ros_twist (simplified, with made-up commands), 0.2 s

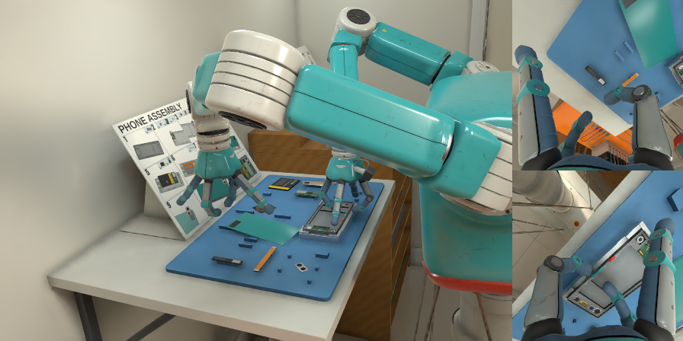R 302 -17 39, 0 11 -99, 100 -2 0, 26, tips 0 -20 111, 92 0 112, 0 19 111, -96 0 108. L 481 207 126, -1 0 -100, -2 -100 0, 26, tips 0 20 111, 94 0 110, 0 -20 111, -96 0 109. Base. Camera 83 892 480, 40 -85 -33, -91 -39 -9

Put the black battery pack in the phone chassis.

right_twist: {linear: {x: 0.001, y: 0.000, z: 0.054}, angular: {x: 0.00, y: 0.00, z: 0.00}}
right_gripper: {position: 0.026}
right_thumb: {thumb_x: 0.000, thumb_y: 0.000, thumb_z: 0.000}
right_index: {index_x: 0.004, index_y: 0.000, index_z: -0.005}
right_middle: {middle_x: 0.000, middle_y: 0.000, middle_z: 0.000}
right_ring: {ring_x: 0.000, ring_y: 0.000, ring_z: 0.000}
left_twist: {linear: {x: 0.000, y: 0.000, z: 0.000}, angular: {x: 0.00, y: 0.00, z: 0.00}}
left_gripper: {position: 0.026}
left_thumb: {thumb_x: 0.000, thumb_y: 0.000, thumb_z: 0.000}
left_index: {index_x: 0.000, index_y: 0.000, index_z: 0.000}
left_middle: {middle_x: 0.000, middle_y: 0.000, middle_z: 0.000}
left_ring: {ring_x: 0.000, ring_y: 0.000, ring_z: 0.000}
cmd_vel: {linear: {x: 0.000, y: 0.000}, angular: {z: 0.00}}
